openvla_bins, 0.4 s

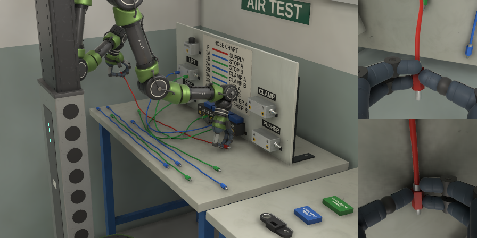R 193 121 2293, 16 89 44, 61 -44 66, 8, tips 0 -13 129, 12 11 130, -12 12 130. L -280 -217 2681, 30 69 66, -89 46 -7, 1, tips 0 10 128, 12 -4 129, -12 -11 131. Base. Camera 1776, -1 -94 -35

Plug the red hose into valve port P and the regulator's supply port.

128 125 127 128 128 128 0 128 128 128 128 128 128 128 128 128 130 125 128 130 128 127 0 128 128 128 128 128 128 128 128 128 128 128 128
